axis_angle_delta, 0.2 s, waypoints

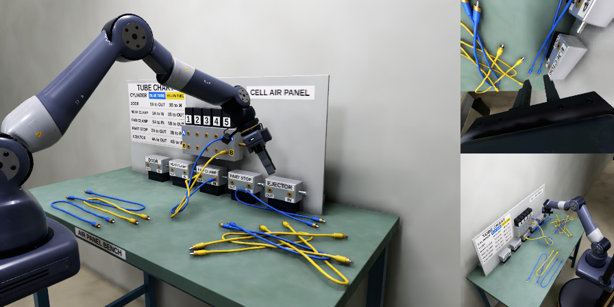R 667 -243 153, 22 -41 -88, 87 49 -1, 28. Base. Camera -146 -756 390, 76 62 -20, 63 -77 -1

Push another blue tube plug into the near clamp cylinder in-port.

position: 0.3 -5.6 -3.1; rotation: 0.12 0.08 -0.99 7.5
base: 0.0 0.0 0.0
